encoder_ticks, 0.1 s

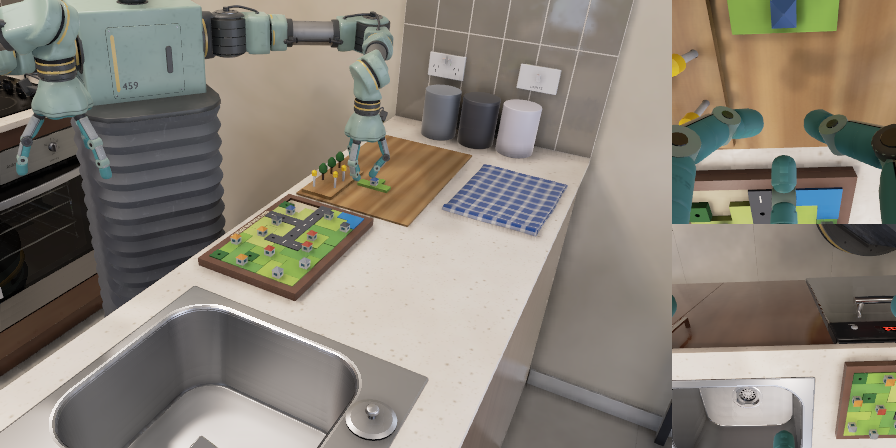R joints 100 48 -78 116 -123 131 113, 423 -222 234, 0 0 -100, 0 100 0, 142, tips 0 -82 147, 71 41 147, -71 41 147. L joints 92 77 -97 116 -124 102 67, 393 415 78, 1 -1 -100, 50 86 0, 32, tips 0 24 147, 21 -12 147, -21 -12 147. Torso joints 418. Base. Camera 1512 -333 694, -74 45 -49, 50 87 5
3187,2589,1159,3363,648,3542,3331,142,0,-82,147,71,41,147,-71,41,147,3094,2920,940,3363,641,3203,2814,32,0,24,147,21,-12,147,-21,-12,147,418,0,0,2048

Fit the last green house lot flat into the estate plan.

3187,2588,1158,3362,648,3542,3330,142,0,-82,147,71,41,147,-71,41,147,3082,2993,933,3355,637,3191,2754,32,0,24,146,21,-12,147,-21,-12,147,418,0,0,2048
